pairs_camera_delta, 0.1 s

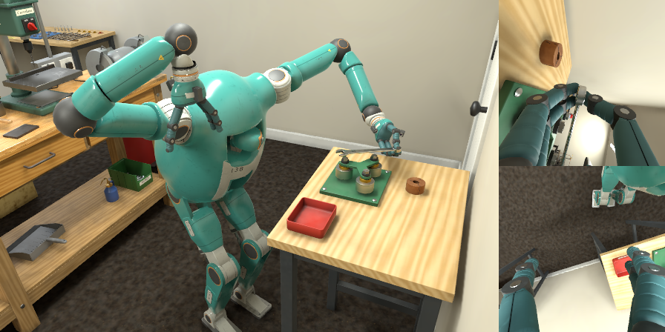R -138 -77 1007, 5 86 50, 70 -39 60, 126, tips 0 -75 146, 12 74 147, -12 74 147. L 482 -59 1323, 8 57 -82, 15 -82 -55, 0, tips 0 4 142, 12 -11 147, -12 -13 148. Base. Camera 1591, -5 -86 -50

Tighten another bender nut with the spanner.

R: position x=+0 y=+0 z=+0 | L: position x=-2 y=+6 z=-3 rotation rx=+0.6 ry=-0.5 rz=-0.2 thumb thumb_x=+0 thumb_y=-27 thumb_z=-20 index index_x=+0 index_y=+22 index_z=-10 middle middle_x=+0 middle_y=+28 middle_z=-14
